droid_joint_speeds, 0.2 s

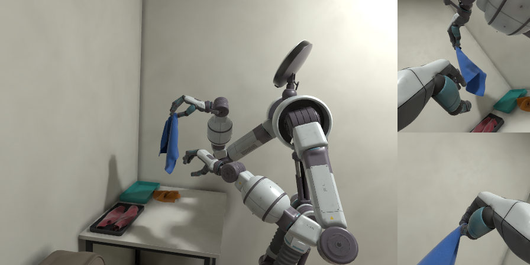R joints 56 13 -40 136 -12 -90 37, 622 35 589, 77 11 -63, 63 9 77, 0, tips 20 49 152, 28 65 155, 6 64 154. L joints -9 34 1 144 36 -25 0, 492 160 351, 70 -39 -60, -52 30 -80, 45, tips 21 -25 153, 30 -91 155, 6 -91 154. Torso joints 553. Base. Camera 266 1400 704, 16 -98 -14, -98 -17 6

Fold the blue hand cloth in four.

[0.00, 0.00, 0.00, 0.00, 0.00, 0.00, 0.00, 1.00, 0.000, 0.000, 0.000, 0.000, 0.000, 0.000, 0.000, 0.000, 0.000, -0.13, -0.19, -0.13, -0.12, -0.14, 0.57, -0.20, 0.61, -0.001, 0.005, 0.000, 0.000, 0.000, 0.000, 0.000, 0.000, 0.000, 0.000, 0.000, 0.000, 0.00]
